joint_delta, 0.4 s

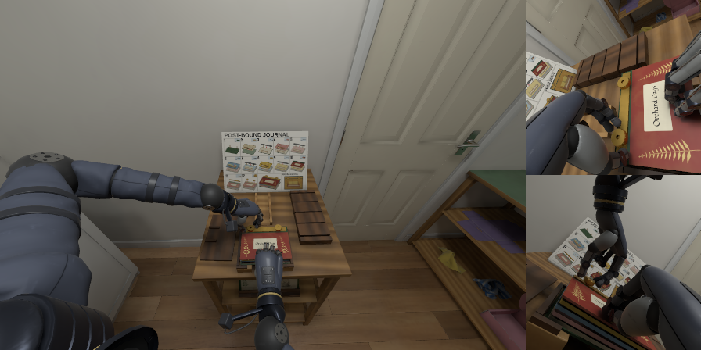R joints -12 0 -54 110 -69 -36 57, 398 120 77, 68 25 -69, 65 24 72, 0, tips 12 49 121, 21 49 125, 3 53 127, -13 46 121, -28 49 109. L joints 95 61 -121 119 58 -32 33, 472 191 90, 0 0 -100, -75 66 0, 31, tips 15 -24 125, 23 -70 125, 7 -69 126, -10 -40 66, -22 -39 59. Torso joints 760. Base. Camera 131 28 633, 74 25 -63, 32 -95 0

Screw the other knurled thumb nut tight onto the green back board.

R501500501499506499497500t504499500i500494498m501494497r500500500l500500500 L399458607573261196994501t500500500i500500501m500500500l500500499 T499 B500500500
